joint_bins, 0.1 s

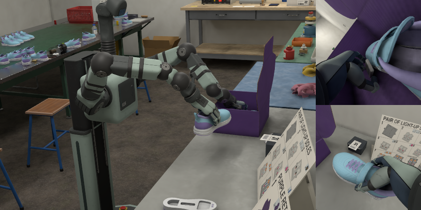R joints 145 30 35 92 26 -28 4, 576 -142 204, -13 53 -84, 97 -12 -22, 64, tips 12 2 105, 17 78 106, 4 80 106, -11 80 103. L joints 119 2 17 83 64 -8 52, 580 324 19, 11 20 -97, -27 -94 -22, 31, tips 13 -9 91, 13 -69 91, 5 -37 62, -8 -33 55. Torso joints 633. Base. Camera 1125 -1659 843, -42 84 -34, 90 43 -6

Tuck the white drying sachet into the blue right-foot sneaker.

128 128 128 128 128 128 128 155 128 128 128 128 128 128 128 128 128 128 128 128 128 128 128 128 128 128 128 93 128 128 128 128 130 128 128 128 128 128 128 128 128 128 128 128
